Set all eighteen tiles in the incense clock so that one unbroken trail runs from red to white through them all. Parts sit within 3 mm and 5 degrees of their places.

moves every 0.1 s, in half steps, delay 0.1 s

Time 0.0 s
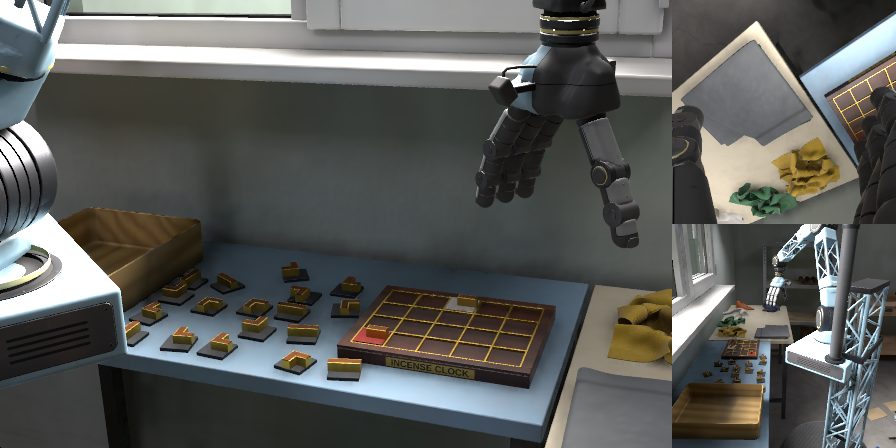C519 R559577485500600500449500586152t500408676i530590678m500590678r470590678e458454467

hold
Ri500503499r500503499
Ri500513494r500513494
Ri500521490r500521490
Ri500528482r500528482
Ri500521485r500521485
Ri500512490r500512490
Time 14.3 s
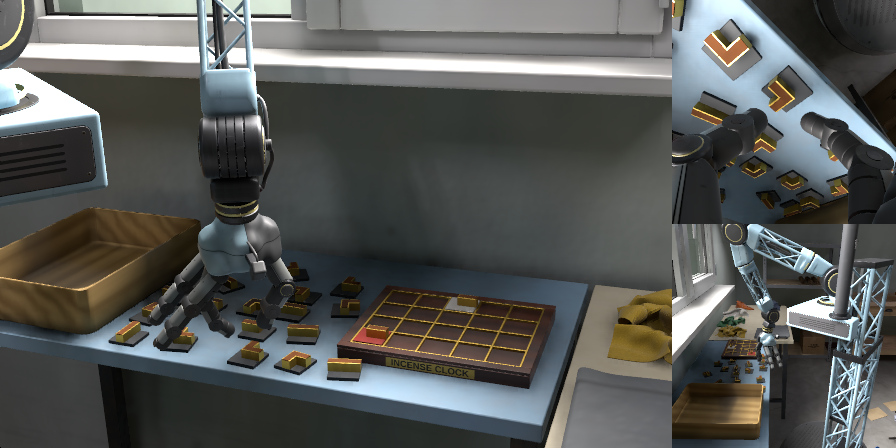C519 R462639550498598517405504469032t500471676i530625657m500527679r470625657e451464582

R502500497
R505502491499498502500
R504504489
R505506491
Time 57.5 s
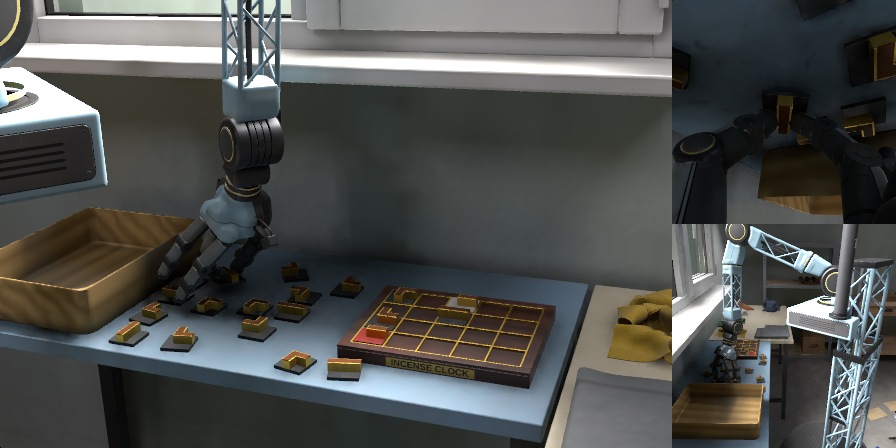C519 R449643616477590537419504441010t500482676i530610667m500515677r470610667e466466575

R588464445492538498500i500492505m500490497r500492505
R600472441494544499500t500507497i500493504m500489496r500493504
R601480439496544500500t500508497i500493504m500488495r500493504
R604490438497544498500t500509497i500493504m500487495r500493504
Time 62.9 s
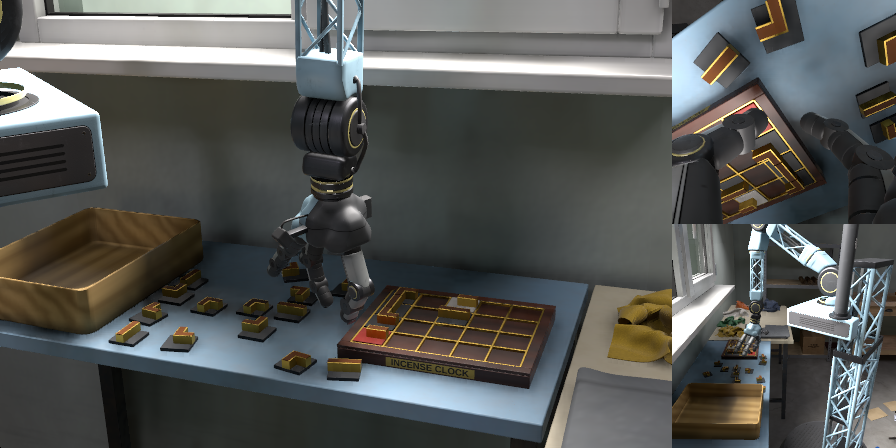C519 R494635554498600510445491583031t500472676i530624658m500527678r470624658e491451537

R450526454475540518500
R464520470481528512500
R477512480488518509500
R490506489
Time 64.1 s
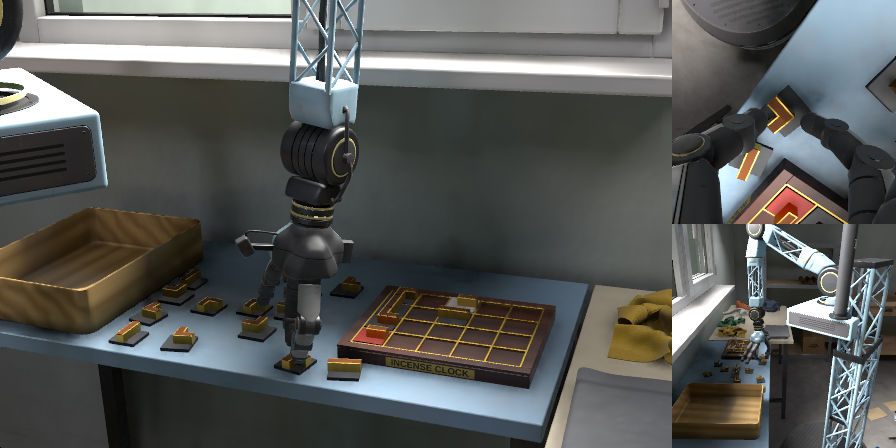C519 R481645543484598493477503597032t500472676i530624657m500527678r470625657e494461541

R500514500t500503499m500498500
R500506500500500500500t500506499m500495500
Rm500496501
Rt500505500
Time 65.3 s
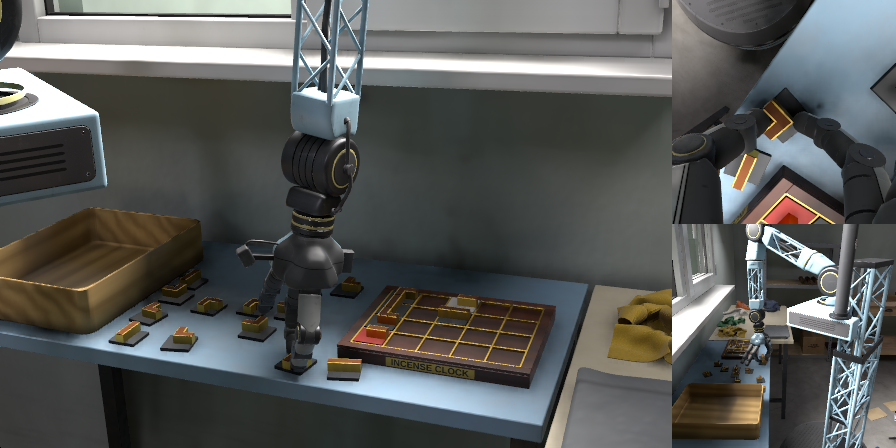C519 R481647543484598494477503597022t500473676i530624657m500519678r470624657e496464542

R500490500i500493506r500493506
R503476502500502500500t500508498i500492506m500489497r500492506
R516460512501512498500t500504499i500492506m500494498r500492506
R532452524502526497500t500503499i500492506m500495499r500492506
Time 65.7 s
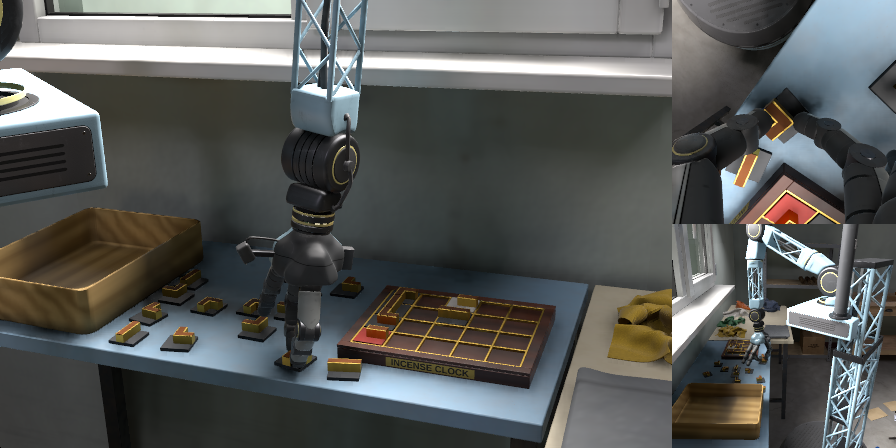C519 R481645543484598493478503597020t500476675i530617663m500519677r470617663e495462541

R559452542502546497500t500504499i500492505m500493498r500492505
R579458556503562495500t500506498i500492505m500492497r500492505
R590470564505568496500t500507498i500493504m500490496r500493504
R590482567506570497500t500508498i500493504m500489496r500493504
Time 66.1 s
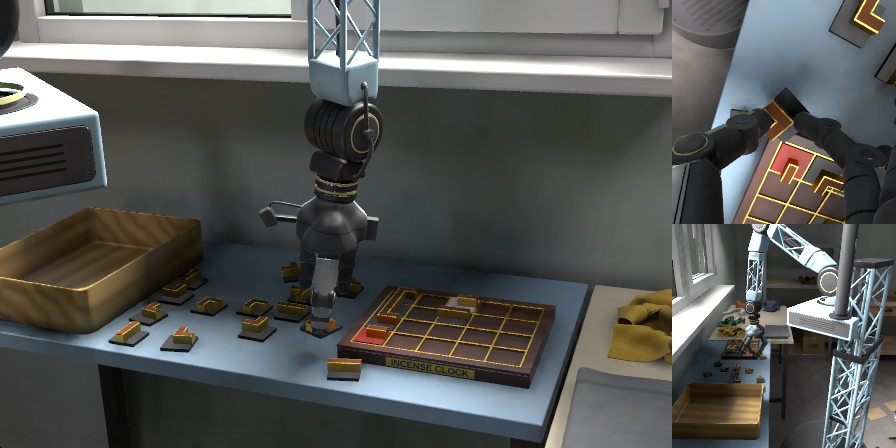C519 R492636552486599500509502600020t500476676i530607670m500519678r470607670e494453533

R594490569507570500500t500509497i500494503m500488495r500494503
R595498568508568502500i500495503m500487495r500495503e517520494
R594504569508568502500i500496502r500496502e518528501
R590506567508568502500i500496502r500496502e520532502
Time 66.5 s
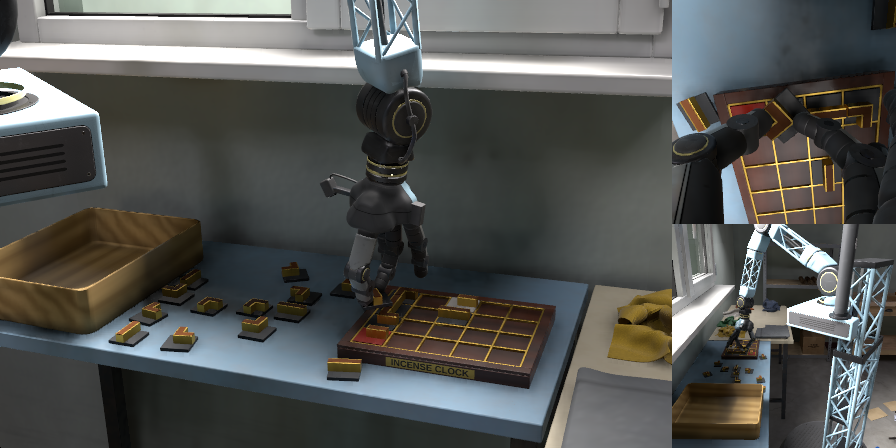C519 R512633567489599510557498582020t500476676i530600674m500519677r470600674e497455530

R579506558510558503500i500498501r500498501e519532500
R564508545510546503500e516530500
R546506532505534503500i500498500r500498500e512522500
R527504521503522502500e508514498
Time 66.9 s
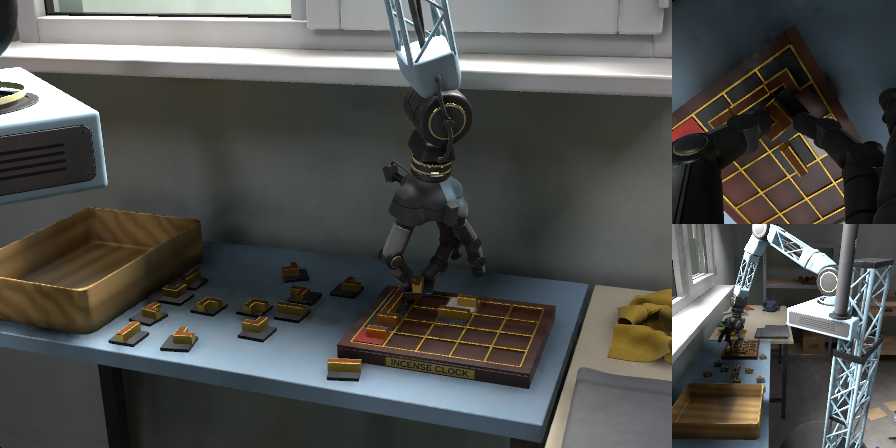C519 R530635579492598520587497550020t500476676i530597676m500519677r470597676e501462532

R514500511503510499500
R503500502t500507498i500499500m500489497r500499500
Rt500504498m500494498
Rt500503499i500502499m500495499r500502499
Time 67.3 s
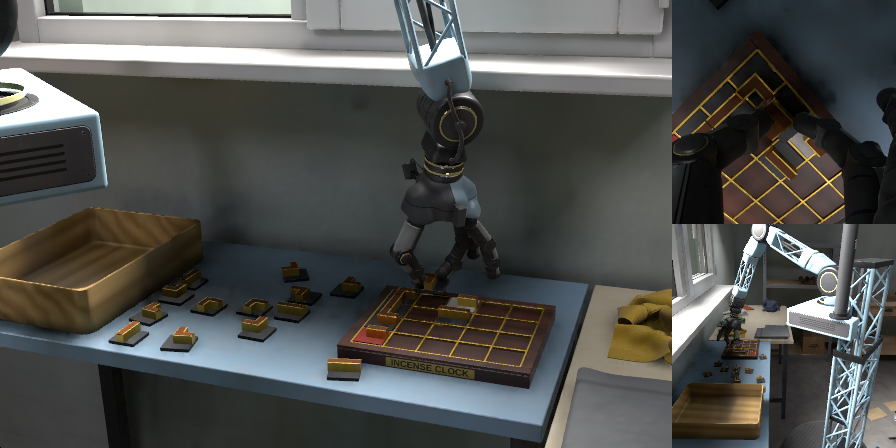C519 R534635582493597522591497540020t500476676i530595676m500519677r470595676e501464532

Ri500505498r500505498
R500502500499502497500i500506498r500506498
R499506502498504496500i500505498r500505498
R498512503
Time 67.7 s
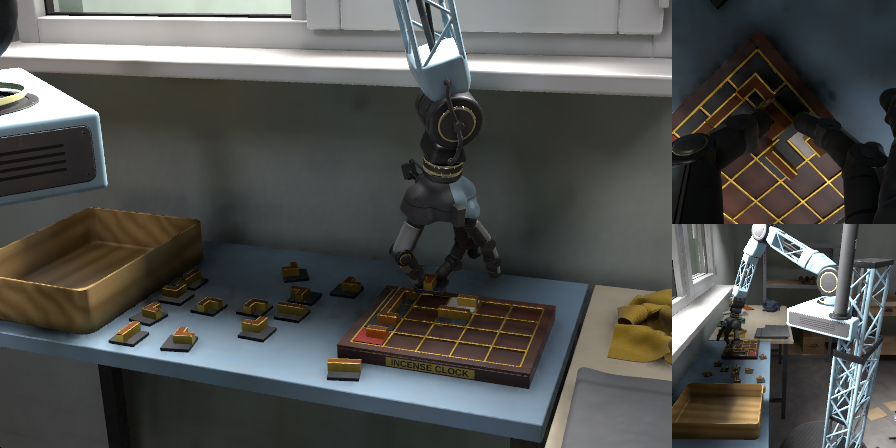C519 R534635582494597522592496540021t500475676i530599674m500520678r470599674e501464532

R499516502498502499500
R499520497i500502499r500502499
R499520497
R500518500
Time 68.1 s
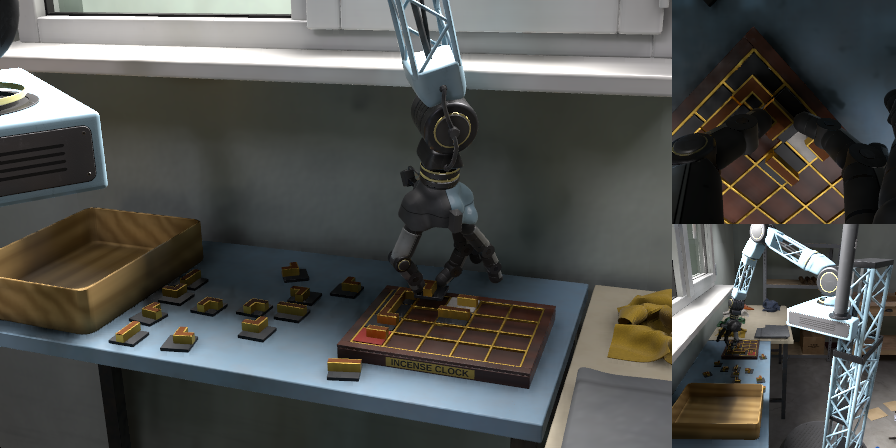C519 R533639583496598521592496538021t500475676i530601673m500520678r470601673e501466535

R502512501
R500508500
R498506499t500503499m500496498
Rt500501500m500498500
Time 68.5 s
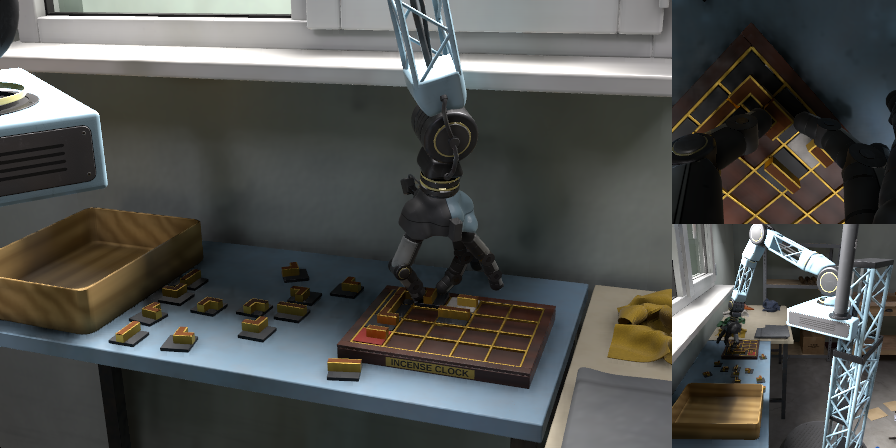C519 R533641583496598521592496538021t500476676i530602673m500520678r470602673e502468535

Rt500499500m500501500
hold
Rt500498500
Rt500498500m500501500
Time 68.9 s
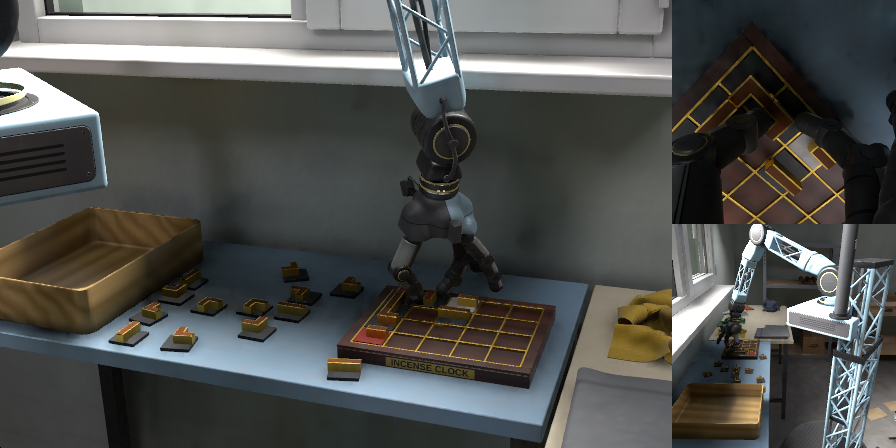C519 R533642582496598521592496538023t500475676i530602673m500521678r470602673e502469535

Rt500496500m500503500
Rm500504500
Rt500498500
Ri500511493m500503500r500511493
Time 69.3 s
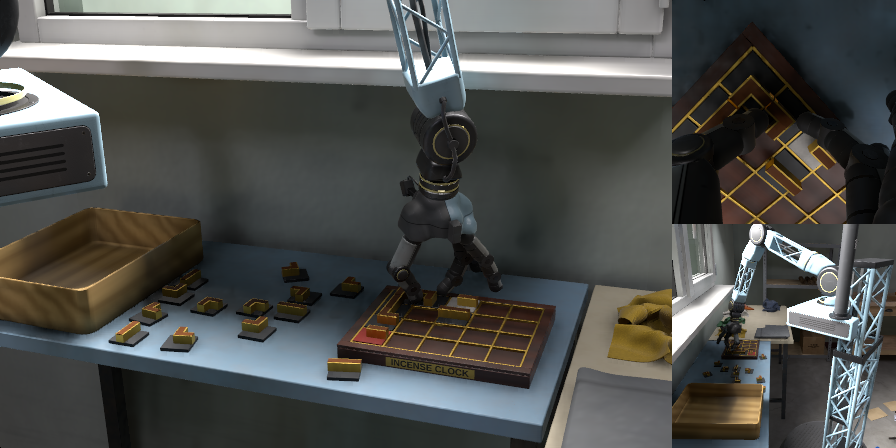C519 R533642583496598521592496538030t500471676i530602673m500524678r470602673e502469535

Ri500516490r500516490
Ri500516489r500516489
Ri500512491r500512491
Ri500506494r500506494
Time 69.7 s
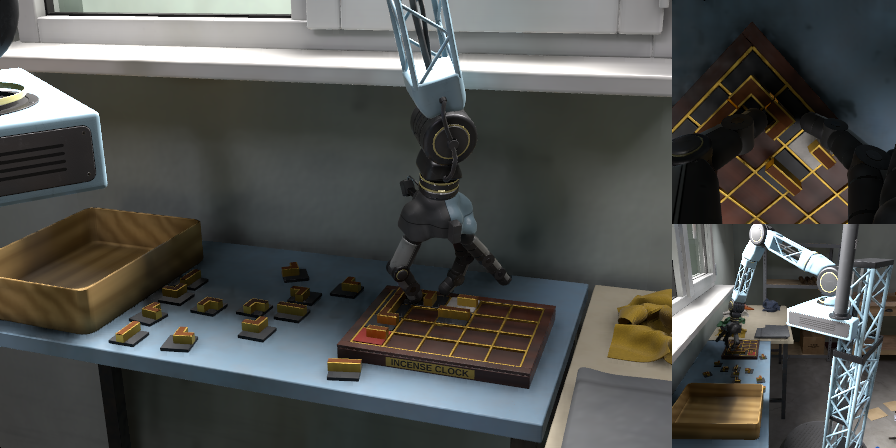C519 R533642583496598521592496538032t500471676i530618663m500527678r470618663e502469535

Ri500507494r500507494
R500498500i500505496r500505496
R500486500i500505496r500505496
R496474500i500503497r500503497
R472470500498496499500
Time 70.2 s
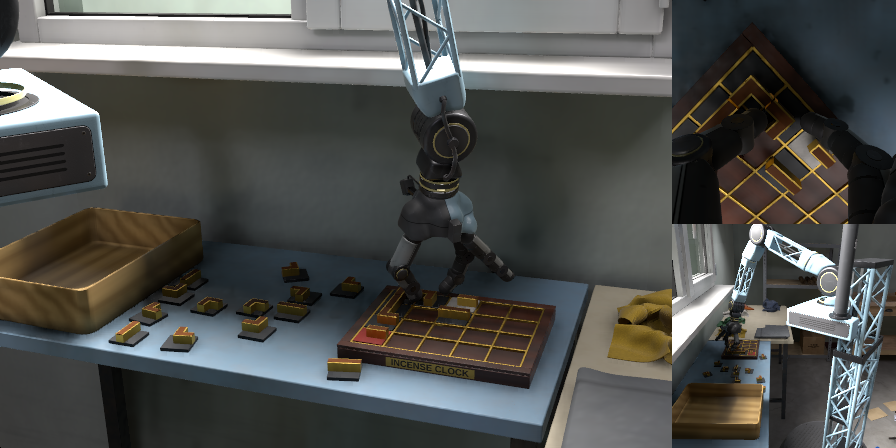C519 R533641583496598521592496538032t500471676i530623659m500527678r470623659e502468535

R443474501498490499500t500502500m500498500
R410482503497484501500t500505500m500495500
R388488501497480501500
R375494503496480500500t500503499i500503497m500495498r500503497
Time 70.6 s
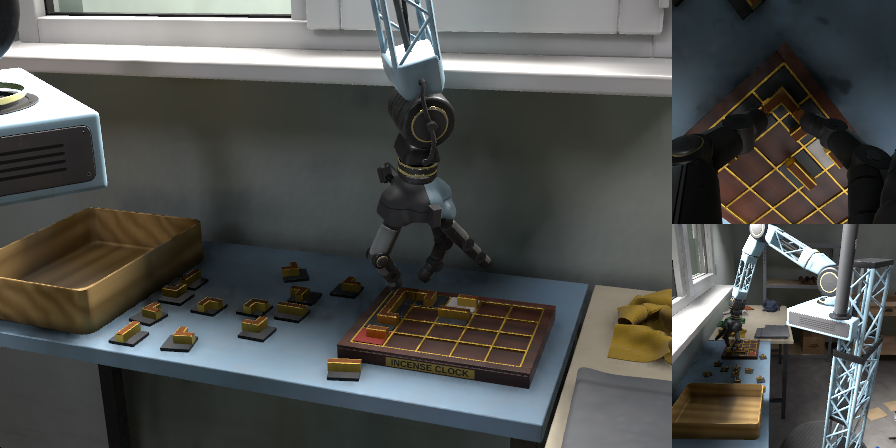C519 R522636583495598519590496544029t500473676i530621660m500525678r470621660e498461536

R375496503495480501500t500501500m500498500
R375496503496478502500t500502500m500497499
R376496501496478502500t500505499i500501499m500492498r500501499
R377498500496480502500t500500501i500504496m500499500r500504496
